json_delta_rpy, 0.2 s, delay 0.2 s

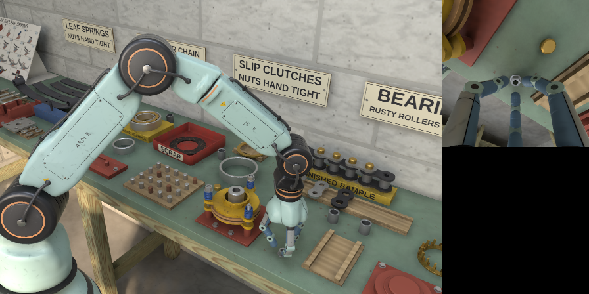R 334 -389 31, 0 0 -100, 20 -98 0, 27, tips 0 -21 147, 18 11 146, -18 11 146. Base. Camera -337 -685 707, 71 51 -49, 59 -81 0

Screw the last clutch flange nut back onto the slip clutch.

{"arm": {"position": {"x": 0.4, "y": 0.1, "z": -1.6}}}
